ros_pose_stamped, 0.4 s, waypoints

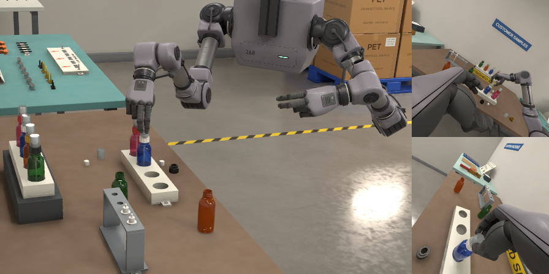R 676 -167 148, 9 4 -100, 93 34 9, 17, tips 15 30 124, 22 62 125, 5 62 125, -12 43 56, -28 40 51. L 501 203 251, -26 -90 -34, -96 27 0, 62, tips 15 -8 124, 24 -86 126, 5 -85 125, -11 -40 66, -27 -37 59. Base. Camera 2256 665 787, -87 -35 -35, -39 92 5
right_pose: {position: {x: 0.6759, y: -0.1666, z: 0.1478}, orientation: {x: 0.571, y: 0.819, z: 0.040, w: 0.025}}
right_gripper: {position: 0.0172}
right_thumb: {thumb_x: 0.0152, thumb_y: 0.0302, thumb_z: 0.1243}
right_index: {index_x: 0.0218, index_y: 0.0623, index_z: 0.1253}
right_middle: {middle_x: 0.0050, middle_y: 0.0624, middle_z: 0.1252}
right_ring: {ring_x: -0.0118, ring_y: 0.0427, ring_z: 0.0557}
right_little: {little_x: -0.0277, little_y: 0.0400, little_z: 0.0508}
left_pose: {position: {x: 0.5008, y: 0.2026, z: 0.2507}, orientation: {x: 0.494, y: -0.653, z: 0.345, w: 0.459}}
left_gripper: {position: 0.0620}
left_thumb: {thumb_x: 0.0149, thumb_y: -0.0085, thumb_z: 0.1239}
left_index: {index_x: 0.0240, index_y: -0.0856, index_z: 0.1255}
left_middle: {middle_x: 0.0050, middle_y: -0.0853, middle_z: 0.1253}
left_ring: {ring_x: -0.0113, ring_y: -0.0403, ring_z: 0.0661}
left_little: {little_x: -0.0270, little_y: -0.0374, little_z: 0.0591}
base: {forward: 0.0000, left: 0.0000, turn_left: 0.000}

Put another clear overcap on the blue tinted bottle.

right_pose: {position: {x: 0.6760, y: -0.1658, z: 0.1462}, orientation: {x: 0.572, y: 0.820, z: 0.013, w: 0.003}}
right_gripper: {position: 0.0025}
right_thumb: {thumb_x: 0.0157, thumb_y: 0.0367, thumb_z: 0.1223}
right_index: {index_x: 0.0218, index_y: 0.0588, index_z: 0.1238}
right_middle: {middle_x: 0.0050, middle_y: 0.0589, middle_z: 0.1237}
right_ring: {ring_x: -0.0117, ring_y: 0.0428, ring_z: 0.0557}
right_little: {little_x: -0.0273, little_y: 0.0393, little_z: 0.0513}
left_pose: {position: {x: 0.5012, y: 0.2027, z: 0.2509}, orientation: {x: 0.494, y: -0.653, z: 0.345, w: 0.459}}
left_thumb: {thumb_x: 0.0149, thumb_y: -0.0077, thumb_z: 0.1243}
left_index: {index_x: 0.0243, index_y: -0.0854, index_z: 0.1255}
left_middle: {middle_x: 0.0050, middle_y: -0.0858, middle_z: 0.1253}
left_ring: {ring_x: -0.0113, ring_y: -0.0403, ring_z: 0.0662}
left_little: {little_x: -0.0273, little_y: -0.0376, little_z: 0.0590}
base: {forward: 0.0001, left: 0.0001, turn_left: 0.000}
